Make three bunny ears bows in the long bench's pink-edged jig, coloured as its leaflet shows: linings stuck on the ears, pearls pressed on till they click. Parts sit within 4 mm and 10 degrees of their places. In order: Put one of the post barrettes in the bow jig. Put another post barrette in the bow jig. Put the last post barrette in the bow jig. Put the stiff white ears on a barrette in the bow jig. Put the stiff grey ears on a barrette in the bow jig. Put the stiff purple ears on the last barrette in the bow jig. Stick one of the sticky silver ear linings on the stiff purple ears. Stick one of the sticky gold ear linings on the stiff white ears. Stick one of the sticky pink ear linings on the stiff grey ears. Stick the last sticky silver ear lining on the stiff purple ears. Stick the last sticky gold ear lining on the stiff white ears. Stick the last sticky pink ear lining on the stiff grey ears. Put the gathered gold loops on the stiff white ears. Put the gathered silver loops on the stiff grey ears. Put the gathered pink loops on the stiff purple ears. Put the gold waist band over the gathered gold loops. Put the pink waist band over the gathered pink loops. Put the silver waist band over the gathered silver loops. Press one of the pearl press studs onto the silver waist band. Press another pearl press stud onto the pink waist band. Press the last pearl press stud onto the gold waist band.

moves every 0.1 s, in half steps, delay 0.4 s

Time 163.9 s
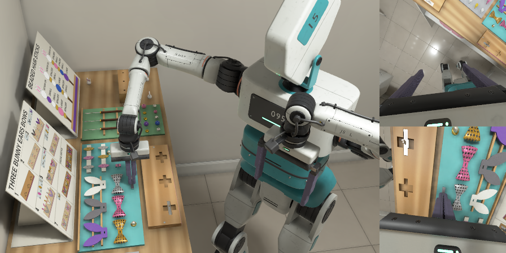C540 R458805530500600500401500484002e470711600 L568723452500600500423500563128e638668429

R535454503
R568460507
R588478509
R595494511
R589506511
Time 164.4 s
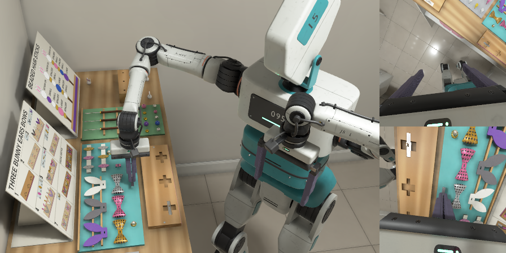C540 R459800530500600500401500484002e471710601 L568723452500600500423500563128e638668429

R575514508
R551522505
R526528502
R508522500
R500514500
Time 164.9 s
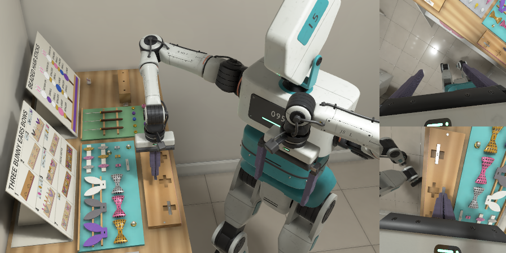C540 R481795533499600500401499484002e473711606 L568723452500600500423500563128e638668429

hold
hold
hold
R499504501500502500500
R499510504500504500500
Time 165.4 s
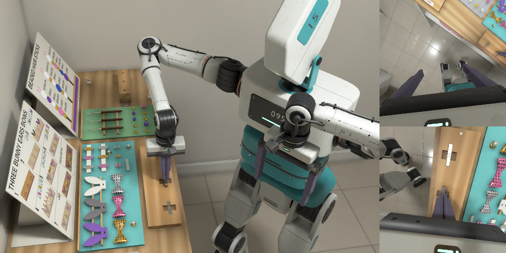C540 R488801533500600500401500484002e472712603 L568723452500600500423500563128e638668429

R499512504
R499512501
R500512500
R500514500
R500512503
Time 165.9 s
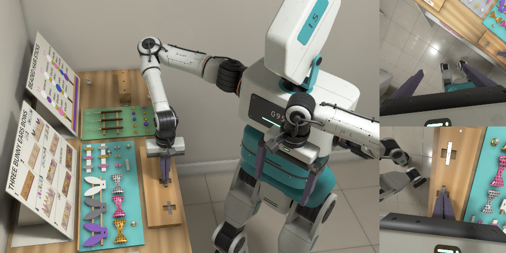C540 R488802534500600500401500485002e472712604 L568723452500600500423500563128e638668429

R500512503
hold
hold
R500510503499500499514
hold
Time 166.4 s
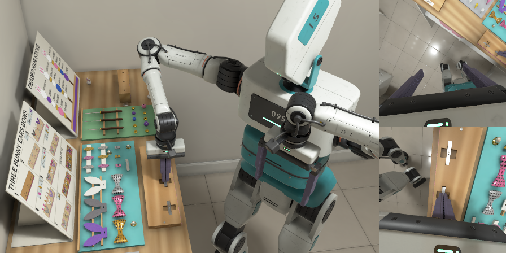C540 R488804534500600500401500485002e472712603 L568723452500600500423500563128e638668429

hold
hold
hold
hold
hold
hold
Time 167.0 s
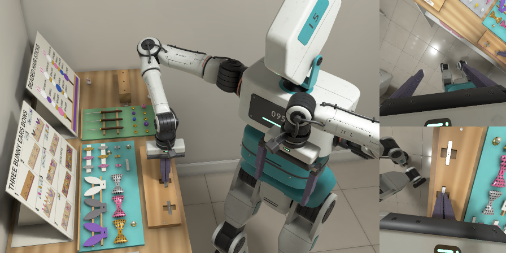C540 R488804534500600500401500485003e472712603 L568723452500600500423500563128e638668429

hold
R500500500500500500484
hold
hold
hold
hold
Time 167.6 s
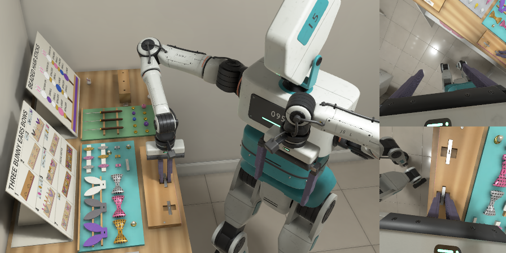C540 R488805534500600500401500485016e472713603 L568723452500600500423500563128e638668429

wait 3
R500486500
R499474499
R491482497
R486498497
R487508499
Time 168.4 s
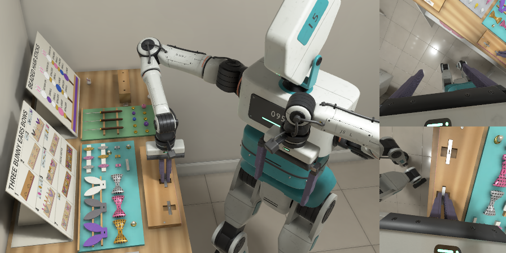C540 R488805534500600500401500485009e472713603 L568723452500600500423500563128e638668429

R496512499
R500502500
R501492501
R509492503
R514496503
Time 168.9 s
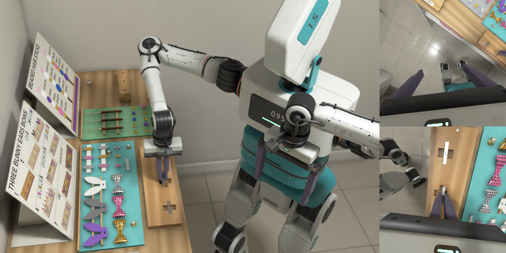C540 R486803534500600500401500486009e472712604 L567723452500600500423500563128e638668429

R511498500
hold
R501500501
hold
hold
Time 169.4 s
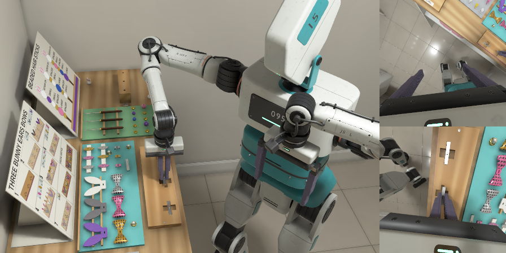C540 R488802534500600500401500486009e472712604 L568723452500600500423500563128e638668429

R501504499
R503510497
R501512499
R499510499
R500510500
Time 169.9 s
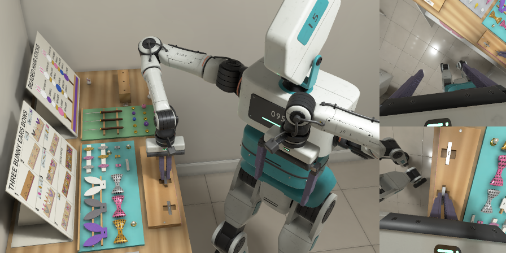C540 R488801534500600500401500485009e472712604 L568723452500600500423500563128e638668429

R500510500
R500506500
hold
hold
R501500501500500500510
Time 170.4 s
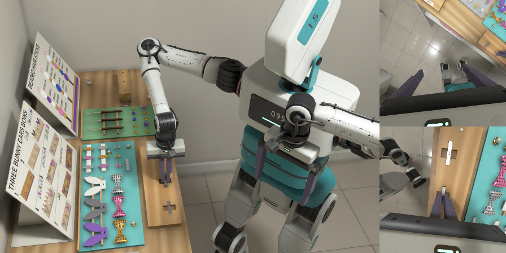C540 R488804534500600500401500485009e472713603 L568723452500600500423500563128e638668429

R501500501500500500507
hold
hold
hold
hold
R497482500
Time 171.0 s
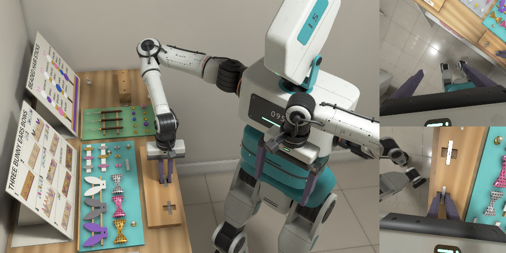C540 R489805534500600500401500485016e472713603 L568723452500600500423500563128e638668429

R493462502
R469460515500498500503
R441470530500496500500
R423484540500496500500
R416496544500496500500
R415500543501496501500
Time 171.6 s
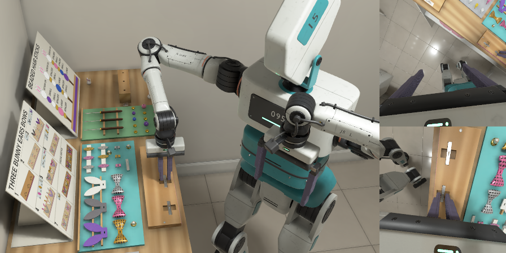C540 R488801534500600500401500486016e473713605 L568723452500600500423500563128e638668429

R417500543501496501500
R423500540
R436502535500498500500e510508510
R452502524e506506503
R469502515e504504501
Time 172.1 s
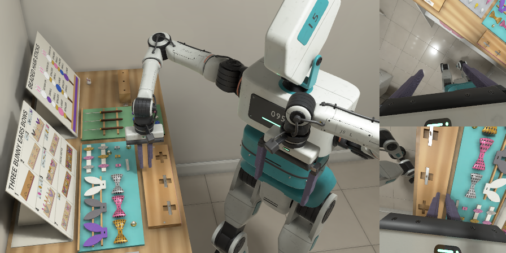C540 R468797544500600499402500482019e481714617 L568723452500600500423500563128e638668429

R486506506
R496510502
R500506500501500501500
hold
hold
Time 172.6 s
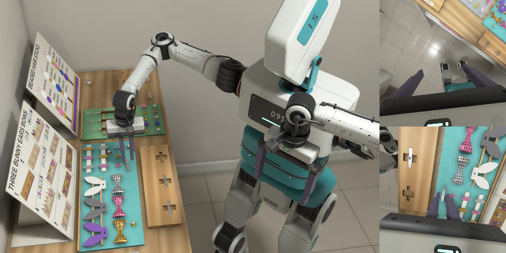C540 R452797552501600499402501480019e483716620 L567723452500600500423500563128e638668429

hold
R500516500
R501530501
R501530501
R500522500
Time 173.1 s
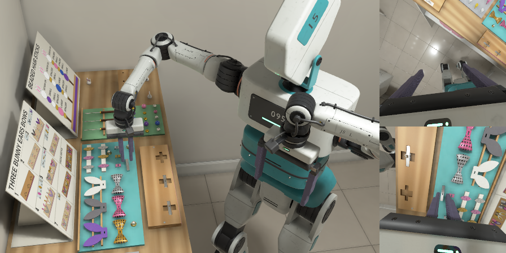C540 R452798553500600500402500480019e483716620 L568723452500600500423500563128e638668429

R500512500
hold
hold
R500500500500500500481
hold
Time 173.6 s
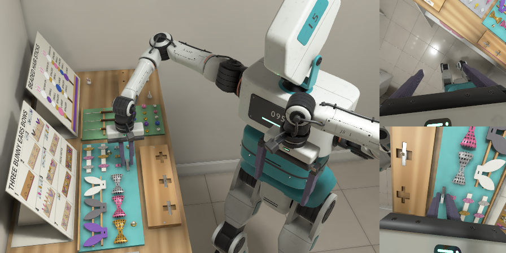C540 R452804553500600500402500480019e482715618 L568723452500600500423500563128e638668429

hold
hold
hold
hold
hold
hold
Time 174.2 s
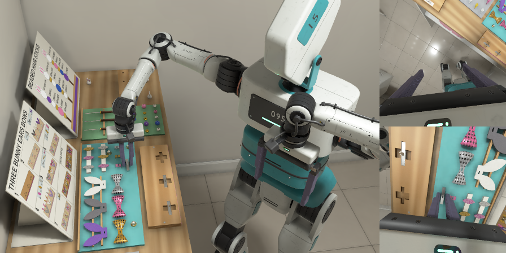C540 R452805553500600500402500480006e482715618 L568723452500600500423500563128e638668429

R501478501
R509456503
R538452512500502500500
R570462525e546520547
R590480533500502500500e558526552
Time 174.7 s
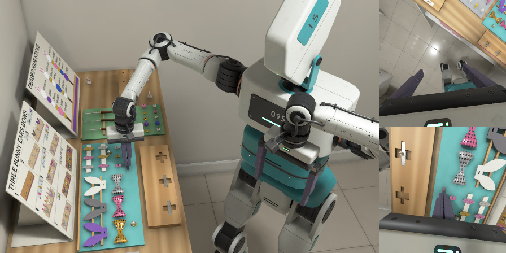C540 R452805553500600500402500480002e482715618 L568723452500600500423500563128e638668429

R597496535501504499500e559524548
R590504533
R578512528500502497500
R554522519
R527528509
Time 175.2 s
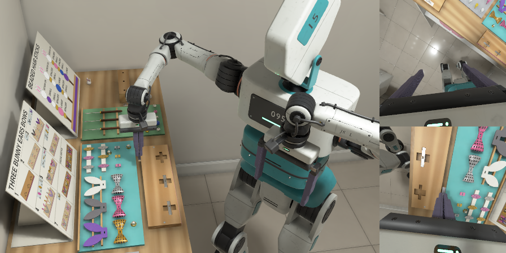C540 R465795558499600499402499481002e492719628 L568723452500600500423500563128e638668429

R510524504
R501516501
hold
hold
hold
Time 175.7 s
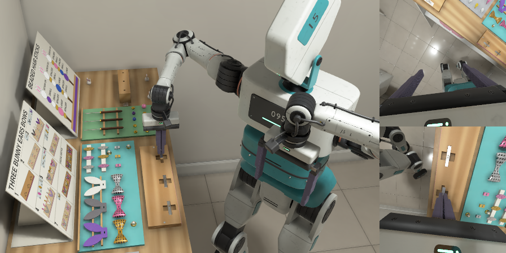C540 R483799564500600500401500483002e503721636 L568723452500600500423500563128e638668429

R501506499500502500500
R501510499e497504497
R500512500e500506500
R500512500
R500512500
R500510500
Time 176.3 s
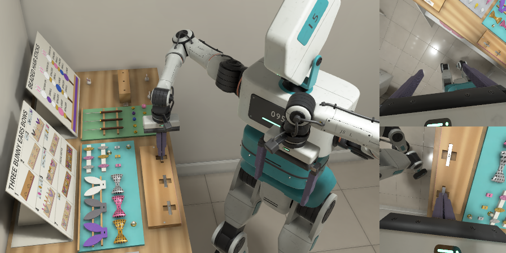C540 R483801564500600500401500484002e502721636 L568723452500600500423500563128e638668429

R500506500
hold
hold
R500502500500500500514
hold
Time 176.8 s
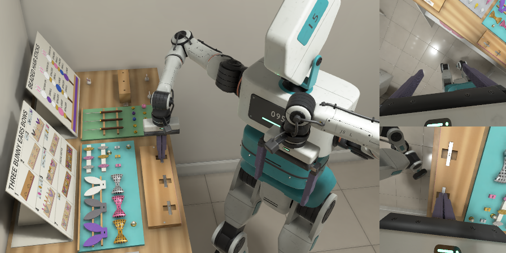C540 R483805564500600500401500484002e502721635 L568723452500600500423500563128e638668429

hold
hold
hold
hold
hold
hold
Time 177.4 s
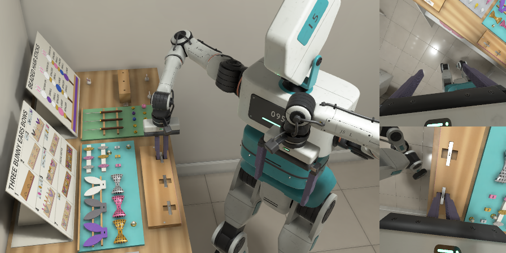C540 R483805564500600500401500484016e502721635 L568723452500600500423500563128e638668429

R500480500500502500536
R497464497500504500500
R488462489500516500500
R478470482500530500500
R468482475500534500500
R461494471500536500500e460496473
R461500471500536500500e460494470
R463500470500534500500e461494468
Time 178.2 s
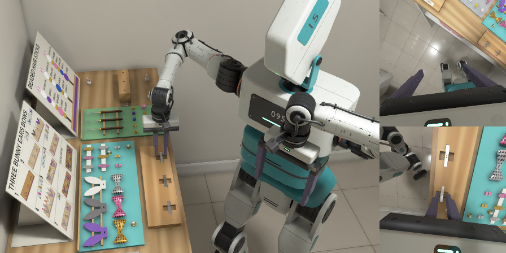C540 R482799563500600500401500490033e502721635 L568723452500600500423500563128e638668429

R463500470500534500500
R460500470500536500500
R461500468500536500500
R461500468499534501500
R461500468499534501500
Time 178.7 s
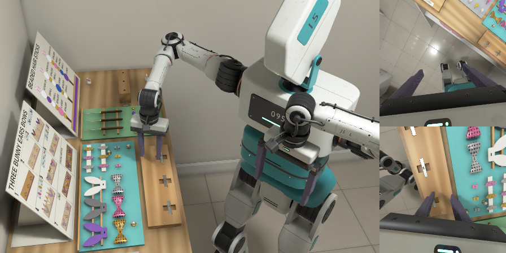C540 R471797554500600500404500527052e489719626 L568723452500600500423500563128e638668429

R461500471499534501500
R461500471499536501500
R460500470500536500500
R461500468500534500500
R463500470501534501500
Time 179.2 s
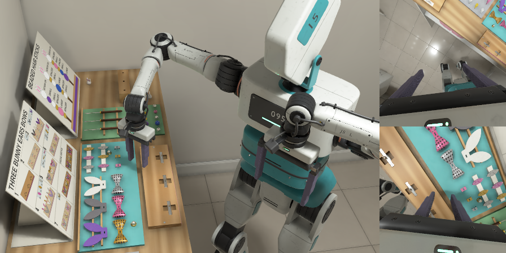C540 R461797547500600500416500555052e481715618 L568723452500600500423500563128e638668429

R461500471501534501500
R460500470499534501500
R461500468499536501500
R460498470499536501500e484484459
R463500470500534500500
